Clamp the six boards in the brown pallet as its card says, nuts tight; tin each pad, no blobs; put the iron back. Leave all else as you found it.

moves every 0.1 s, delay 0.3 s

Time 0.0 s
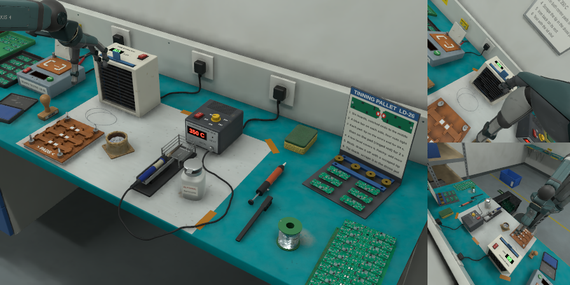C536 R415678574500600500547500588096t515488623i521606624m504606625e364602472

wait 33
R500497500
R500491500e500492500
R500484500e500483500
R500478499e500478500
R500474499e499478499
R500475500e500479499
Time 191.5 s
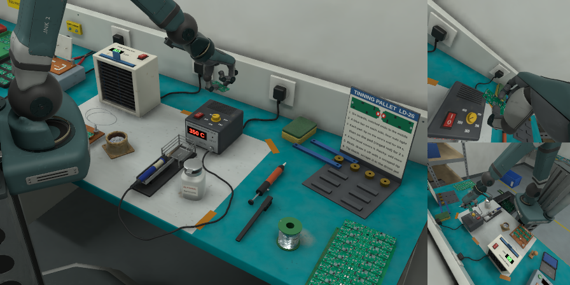C536 R502683562506600494580499560009t517530606i518562608m507544566e423570512

R453490530502490503500
R453490530502490503500
R453490529501490503500
R455490528501490503500
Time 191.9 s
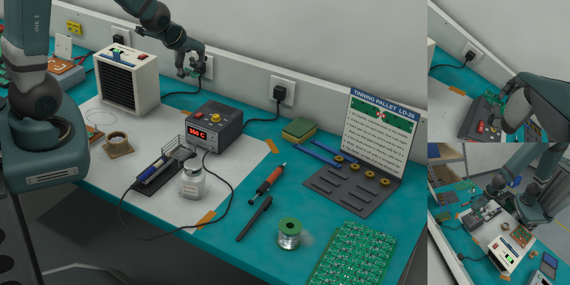C536 R482678574504600497571499571009t517530606i518562608m507544566e412568508

R462492524501491502500
R472494518501493502500
R484497511
hold
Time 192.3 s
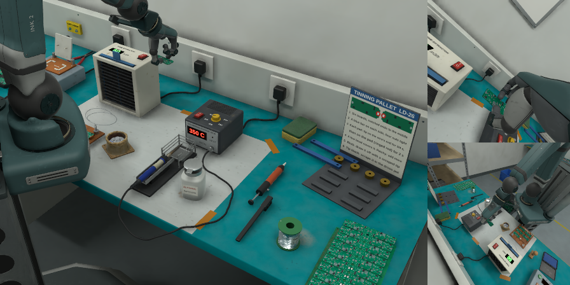C536 R464674584501600499560500580009t517530606i518562608m507544566e406567504

hold
hold
R499500501
hold
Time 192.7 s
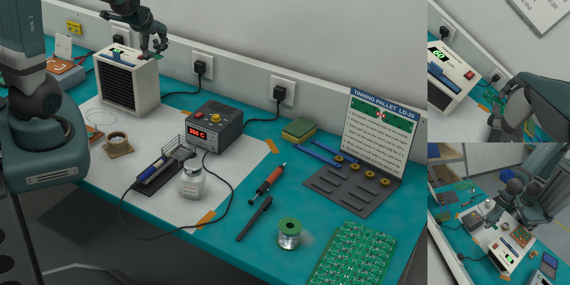C536 R460674587500600499558501582009t517530606i518562608m507544566e406567504

R499500501 B499500499
B494500499
B484500500
B472500500
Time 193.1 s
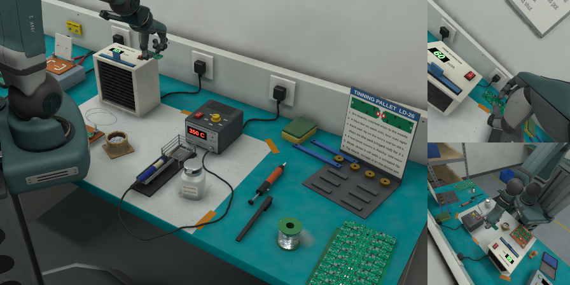C536 R460674587500600500558501582009t517530606i518562608m507544566e406567504

B462500500
R499499499 B454500500
B447500500
B441500499
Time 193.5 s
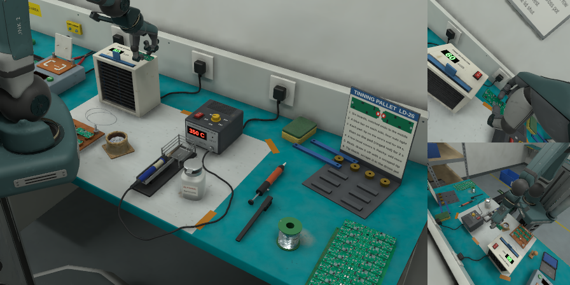C536 R450674583500600500558501582009t517530606i518562608m507544566e396567500

B437500499
B434500499
B434500499
B435500499
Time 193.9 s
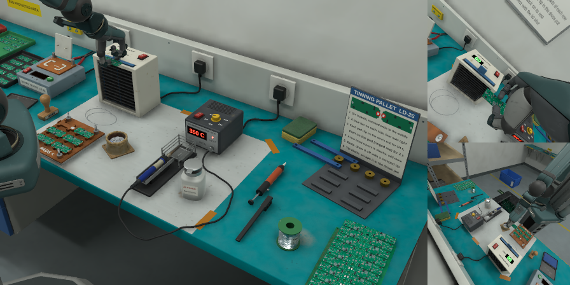C536 R426674574500600500558501582009t517530606i518562608m507544566e372567491

B439500500
B444500500
B450500500
B458500499
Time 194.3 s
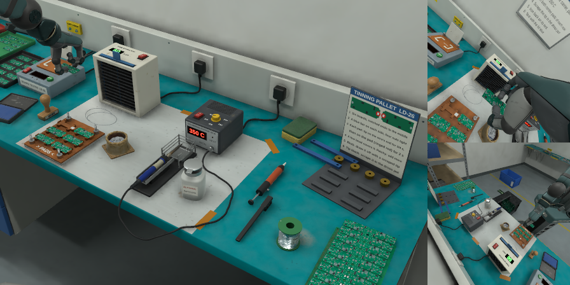C536 R399674564500600500558500581009t517530606i518562608m507544566e345567481

B468500499
B478500500
B489500500
hold
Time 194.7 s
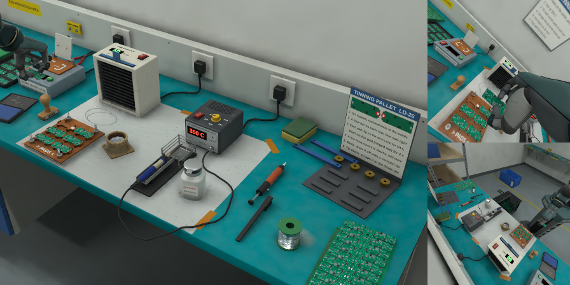C536 R382674557500600500558500581009t517530606i518562608m507544566e328567475

hold
R504510504
R506520507
R510531511
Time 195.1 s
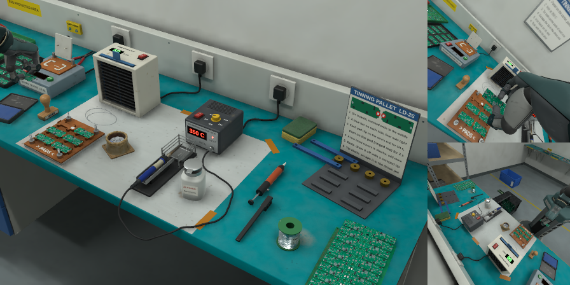C536 R380674556500600500558501581009t517530606i518562608m507544566e325567474

R513538514
R515541516500500499500
R515543516500499499500
R515543516
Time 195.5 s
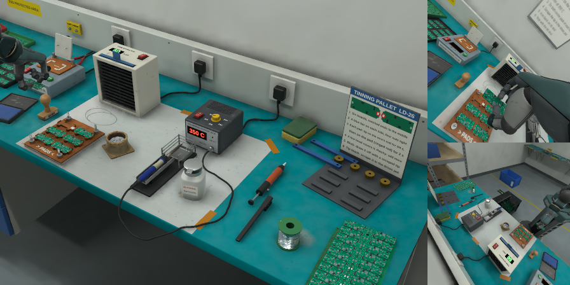C536 R384686561500600499558501581009t517530606i518562608m507544566e334570486

R515543516500500499500
R514542515
R513539514
R511530511
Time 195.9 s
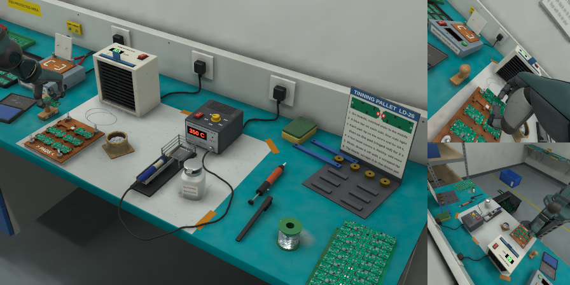C536 R390705568501600498558501582009t517530606i518562608m507544566e348579504

R507520507
R504510503
R501503501500499499500
hold
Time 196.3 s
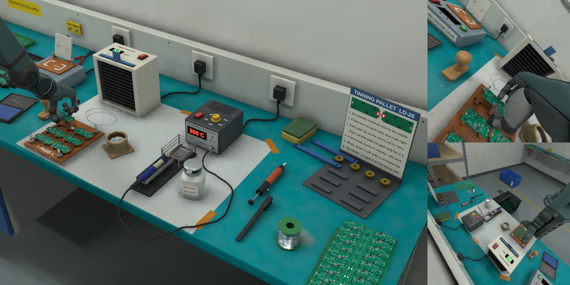C536 R395719573501600498558501582009t517530606i518562608m507544566e356588515

hold
hold
hold
R500506499503501499500
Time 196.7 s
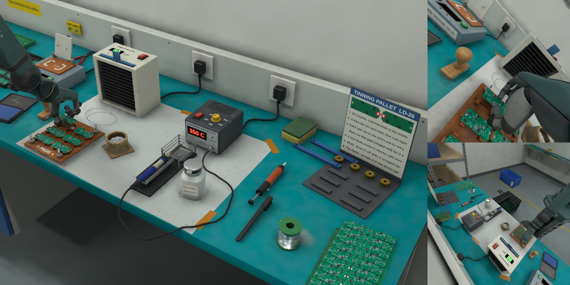C536 R395720573502600498557500582009t517530606i518562608m507544566e356589516

R499512499504502498500i500497499
R500512499503501499500i500498499
R500508500
R500506500501500500500t500500499i500499499
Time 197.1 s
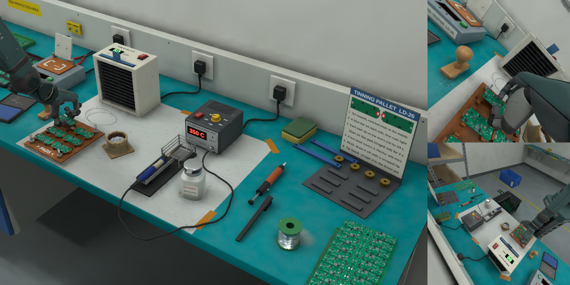C536 R395722573503600502558497581009t517530606i518562608m507544566e357590517

R499506500m500500501
Rm500500502
R500504499
Rm500500502
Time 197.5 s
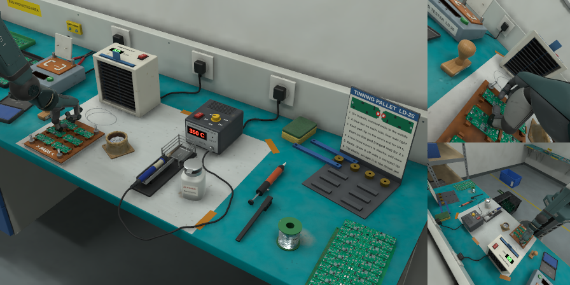C536 R395725573504600503559495581009t517529605i518563607m507544566e359592519

hold
Rt500499501
Rm500500501
Ri500499501
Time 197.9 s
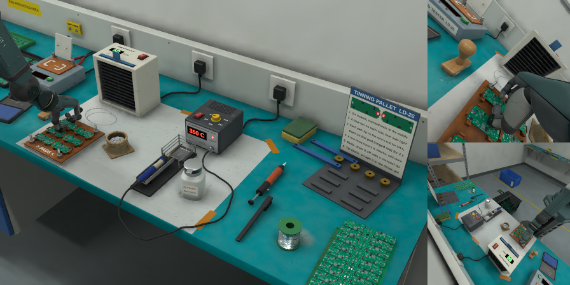C536 R395725573504600503559495581009t517529605i518563607m507544568e359593519

Ri500499500
Rt500501500i500500501m500500499
Rt500498500i500502500
hold
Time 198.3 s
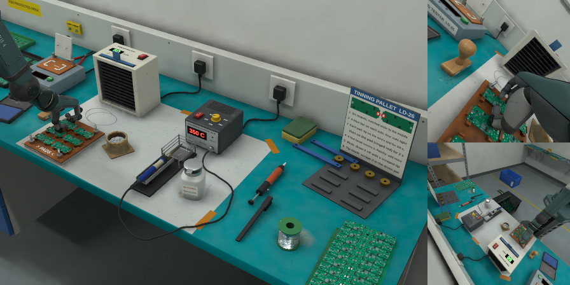C536 R395725573504600503559495581010t517529605i518563607m507544569e359593519

Ri500502500
R500502500
R500498500
R500490499
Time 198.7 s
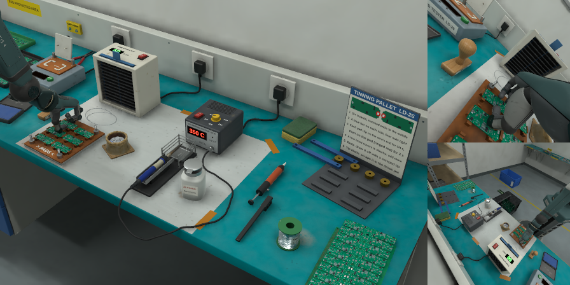C536 R395725573504600503559496581012t518528604i518565607m507544568e359593519

R503483496500501500500i500501500m500500501
R507479491500503500500m500500503
R515481483500506501500t500500501m500500505
R524486474499509502500i500501501
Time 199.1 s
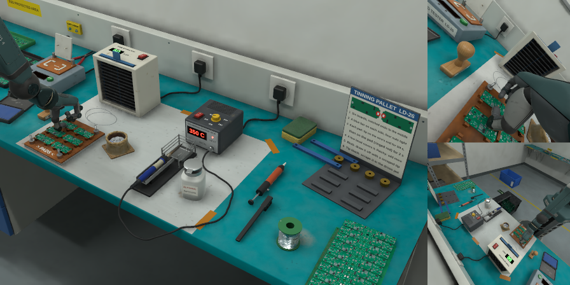C536 R395721573503600503559496581013t517527605i518566607m507544568e357590516

R529491469498510502500t500499501m500500503
R529493469499510502500
R525494473499509501500
R520495479499506501500
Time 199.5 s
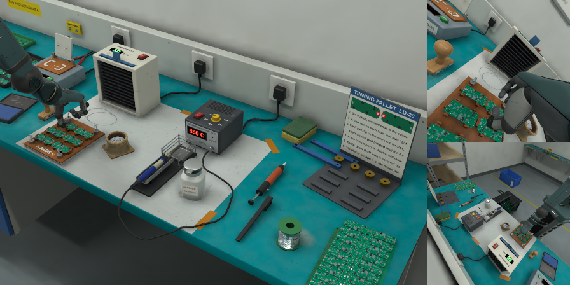C536 R404715563501600501568498573013t518527606i518567608m507544573e358585508

R513497486499504500500
hold
hold
hold
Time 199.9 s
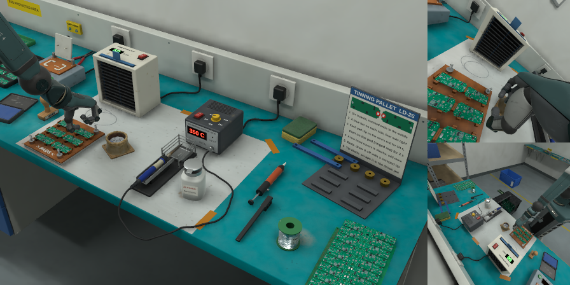C536 R412713554500600500575500566014t517526606i518567608m507544574e360584503

hold
hold
R494503507500497500500
R487505515499494500500
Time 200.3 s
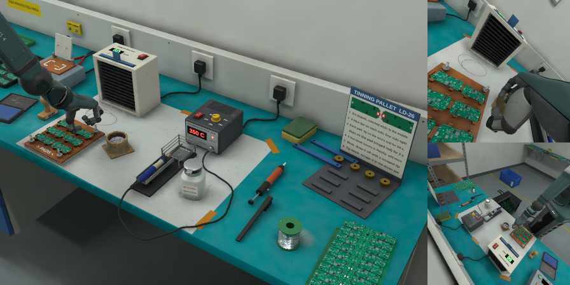C536 R413713554500600500576500566014t517526606i518567608m507544574e361584503

R479507524499491499500
R473508530499488499500
R471509532499487499500
R472509530499488499500
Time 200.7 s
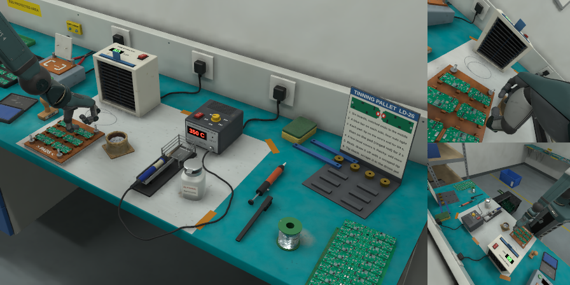C536 R408715560501600499570500571014t517526606i518567608m507544574e360585507

R477507524499491499500
R483505517500493499500
R491502510
hold
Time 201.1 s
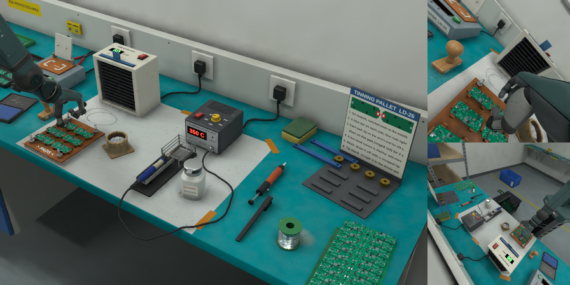C536 R397719571503600497557500582014t517526606i518567608m507544574e357588514

R499500501
hold
hold
hold
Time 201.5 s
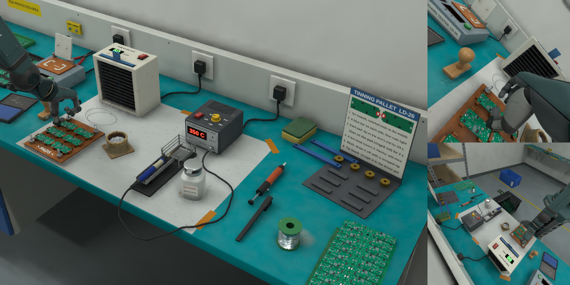C536 R395719574504600498554500584014t517526606i518567608m507544574e356588516

hold
R499500500
hold
hold
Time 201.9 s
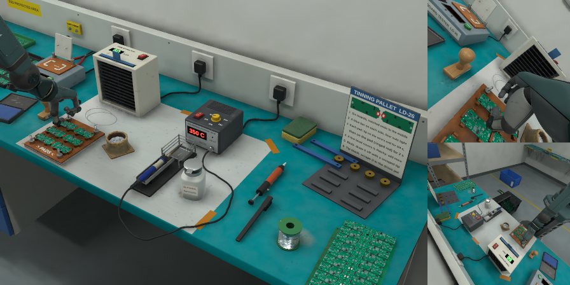C536 R394719574504600498554500584014t517526606i518567608m507544574e356588516

hold
hold
hold
R500508499
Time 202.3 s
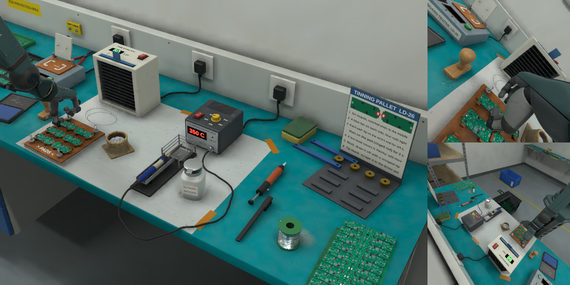C536 R394719574504600498554500584014t517526606i518567608m507544574e356588516

R500516499499499500500
R500516500
R499511500
R499505500
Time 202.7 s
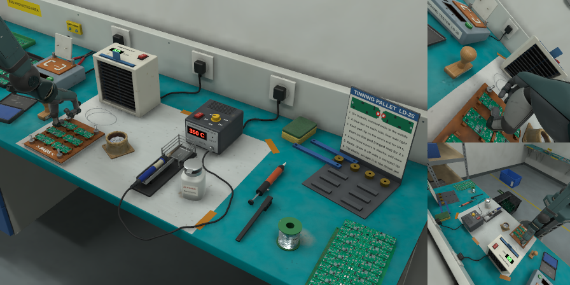C536 R394723574504600497554500584014t517526606i518567608m507544574e357591518

hold
Rt500505500i500495500
hold
Ri500495500
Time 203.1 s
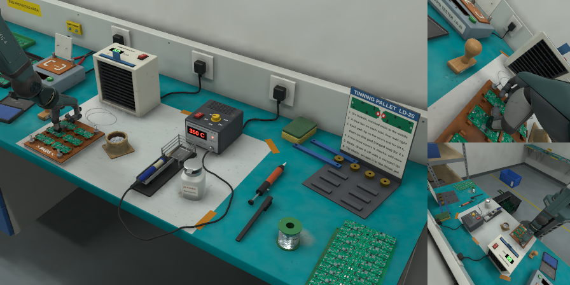C536 R394725574504600497553500585014t517526606i518567608m507544574e358592519

Rt500499499i500499499
Rt500500499m500500499
Rm500500498
R500500499501501501500m500500497
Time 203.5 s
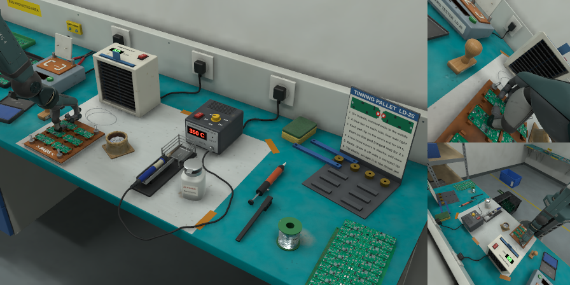C536 R394725574504600497553500585011t517528607i518564608m507544574e358592519

R500500500501502501500i500499500
R500500500
R499500500500501501500
R499500500501501501500
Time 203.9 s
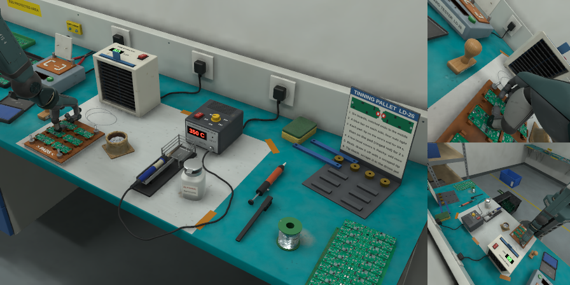C536 R394725574503600498555500584011t517528606i518564607m507544571e358592519

R499500500501501501500
Rt500501500
R500501500500501501500i500498499
hold
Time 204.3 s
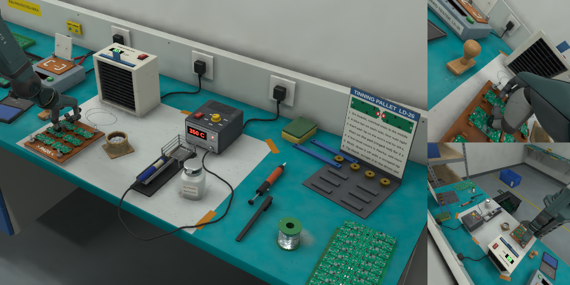C536 R393725574502600498556500583011t517528606i518564608m507543571e358592519

R500501499501501500500m500500499
hold
R500501500500500500500
R500501500
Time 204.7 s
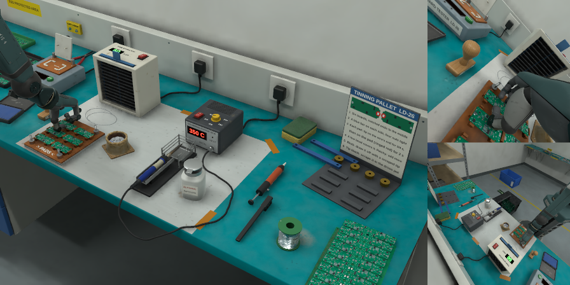C536 R393725574501600499557500582010t517529606i518564607m507543571e358592519

hold
hold
Ri500499500
hold
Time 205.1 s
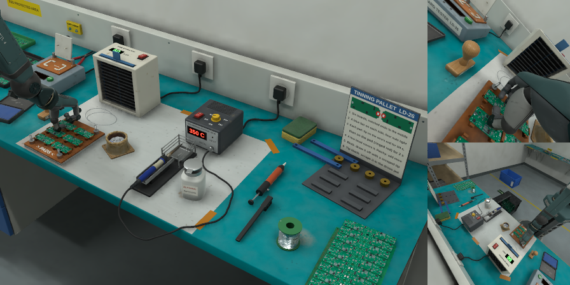C536 R393725574501600499557500582010t517529606i518564607m507543570e358592519

Ri500501500
Rt500497500i500502500
Ri500502500
hold
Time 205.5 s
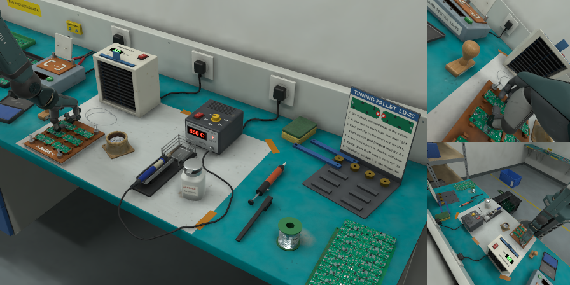C536 R393725574501600499557500582010t517529606i518564607m507543570e358592519

hold
R500496500
R500488500
R504481495500501500500i500501500m500500501
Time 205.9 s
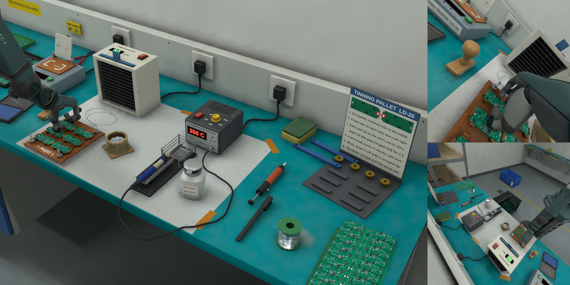C536 R393725574501600499557500582013t517527605i518566607m507543570e358592519

R510478489500504500500m500500503
R519482480500507500500
R527488472500510500500i500501500m500500503
R530492468500511501500
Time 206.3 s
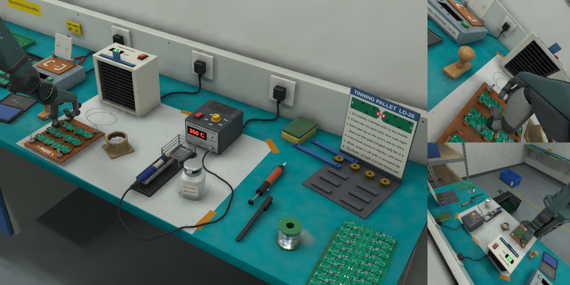C536 R395719572501600499559500580014t517526606i518566607m507543571e356588514

R530493468500511500500
R526494472500509500500
R519495480500506500500
R512497488500504500500
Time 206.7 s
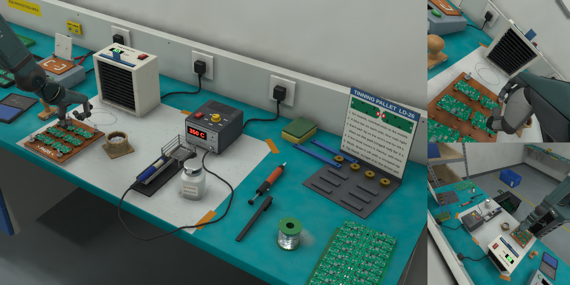C536 R407714559500600500571500570014t517526606i518567607m507543574e359584506

R506499494
hold
hold
R500500499
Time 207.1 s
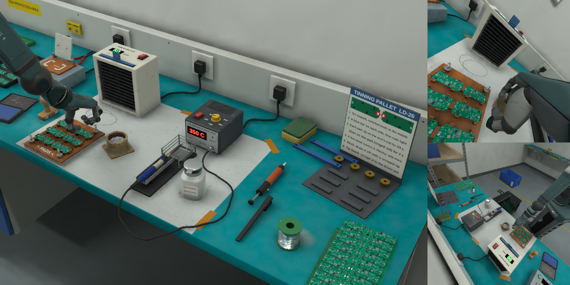C536 R412713554500600500576500566015t517526606i518567607m507543574e360584503

hold
R500500499t500501500i500499500
R495497493m500500499
R489492484500501500500m500500501
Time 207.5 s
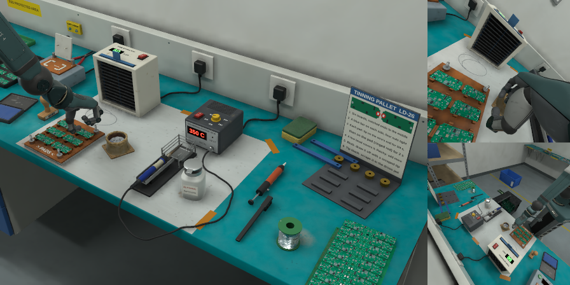C536 R412713553500600500576500566015t517526606i518567607m507543574e360584503

R482486474500502500500
R479483465500503500500
R489484459499505499500
R504486457498506498500
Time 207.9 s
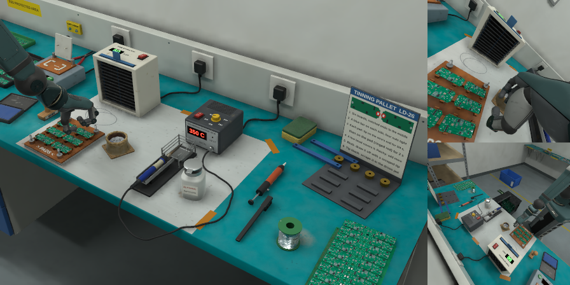C536 R408710547500600500577500564013t517527606i518567607m507543574e356579498

R522490461497506497500
R536495466496506497500
R543498469496506497500
R545498470496505496500
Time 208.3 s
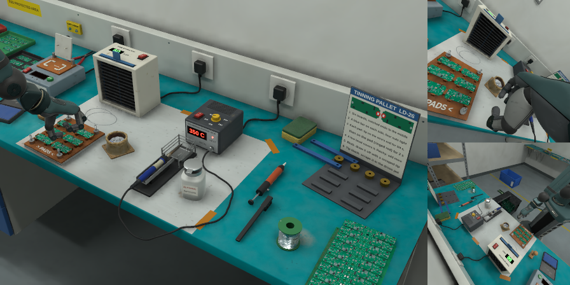C536 R409703530503600498581499558013t517527606i518566607m507543575e350574488

R545498469495504496500
R545498469495503496500
R545498469495503496500
R544498469495503496500
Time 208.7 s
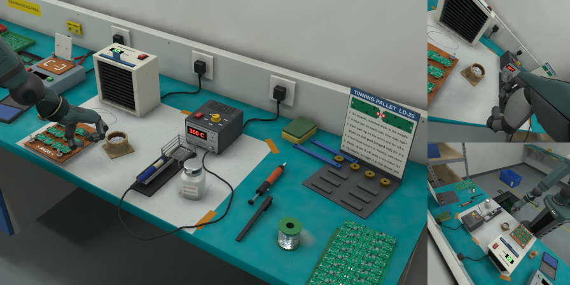C536 R427702517507599492586498552013t517527606i518566607m507543575e357576485

R544498470495502497500
R544498470495502497500
R543498470495502497500
R543498470495501497500
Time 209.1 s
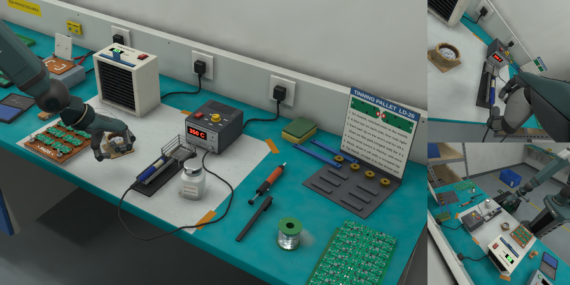C536 R447702505511598484587498549013t517527606i518566607m507543575e366580482

R543498470495500496500
R543498470495500497500
R543498470495500497500
R543498471495499497500
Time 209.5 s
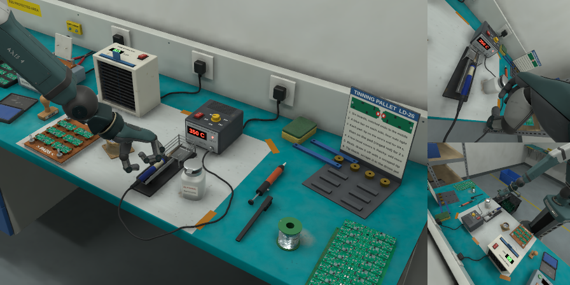C536 R466701492515596477588498547013t517527606i518566607m507543575e374585478

R542498471494499497500
R542498471494499498500
R541498472495499498500
R540498473495499498500
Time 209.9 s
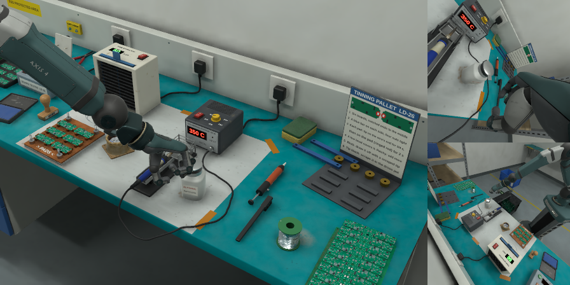C536 R485700479519593469588498548013t517527606i518566607m507543575e384593474

R532499478496499498500
R523499484497499498500
R513499492498499498500
hold
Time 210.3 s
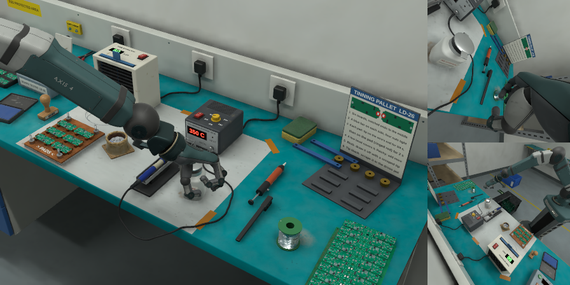C536 R502699468521591463587500549013t517527606i518566607m507543575e392603470

hold
hold
hold
B505500502
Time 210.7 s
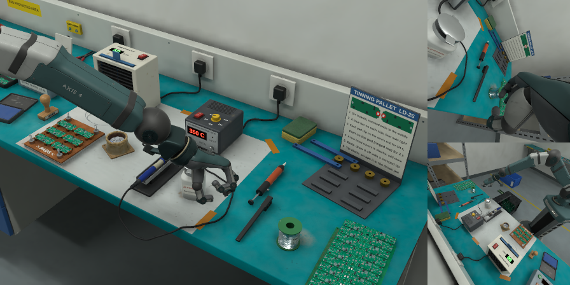C536 R505699466522590461587500550013t517527606i518566607m507543575e394606469

B515500506
R501501500 B527500510
B538501514
B548501518
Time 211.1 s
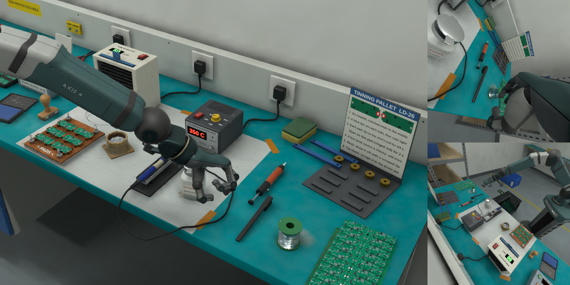C536 R507698468523589462586499551013t517527606i518566607m507543575e396605471

B555501519
B560501520
R501501501 B563501522
B565501523
